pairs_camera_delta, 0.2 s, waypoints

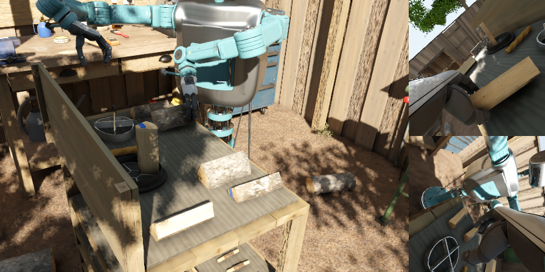R -380 -262 1258, 20 97 13, 82 -24 52, 61, tips 15 9 125, 21 84 125, 4 85 126. L -56 -80 1323, 2 95 31, -27 -30 92, 41, tips 16 -18 124, 22 -73 125, 4 -74 125. Base. Camera 620, 2 -88 -48

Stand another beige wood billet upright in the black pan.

R: position x=+0 y=+0 z=+0 grip=+1 thumb thumb_x=+0 thumb_y=+0 thumb_z=+0 index index_x=+0 index_y=+0 index_z=+1 middle middle_x=+0 middle_y=+1 middle_z=+0 | L: position x=+12 y=-26 z=-10 rotation rx=+0.1 ry=+1.7 rz=+2.2 grip=-15 thumb thumb_x=+1 thumb_y=-11 thumb_z=-2 index index_x=+0 index_y=+8 index_z=-2 middle middle_x=+0 middle_y=+5 middle_z=-1
